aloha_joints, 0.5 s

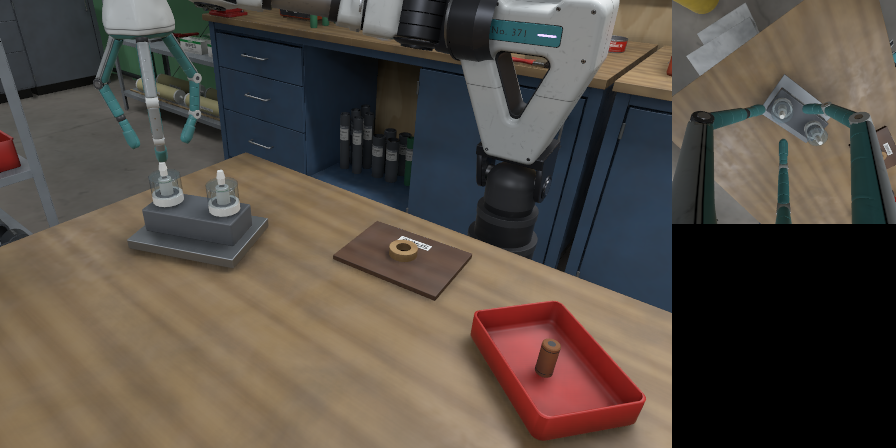R joints 113 57 -86 84 -84 107 91, 576 -319 148, 0 0 -100, -46 89 0, 65, tips 0 -39 199, 34 19 199, -34 18 200. Torso joints 244. Camera 947 282 410, -68 -53 -51, -62 79 1
[1.968, 0.990, -1.500, 1.469, -1.463, 1.870, 1.589, 0.37, 0.000, -0.039, 0.199, 0.034, 0.019, 0.199, -0.034, 0.018, 0.200, 0.244]

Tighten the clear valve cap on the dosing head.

[2.077, 1.033, -1.543, 1.580, -1.379, 1.915, 1.672, 0.37, 0.000, -0.039, 0.199, 0.034, 0.020, 0.199, -0.035, 0.019, 0.200, 0.245]
